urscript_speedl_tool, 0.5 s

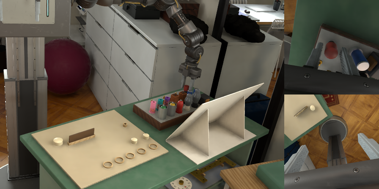R -385 416 1298, 0 100 0, -94 0 -34, 110. L 342 844 1781, 0 100 0, 74 1 -67, 38. Base. Camera 925, 6 46 89, 99 -12 0

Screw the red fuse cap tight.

speedl(in_tool([0.000, 0.000, 0.000, 0.00, 0.00, 0.00]), a=5) # right
rq_move(0) # right
speedl(in_tool([-0.001, 0.000, 0.002, 0.00, 0.00, -0.01]), a=5) # left
rq_move(255) # left
set_base([0.000, 0.000, 0.000])
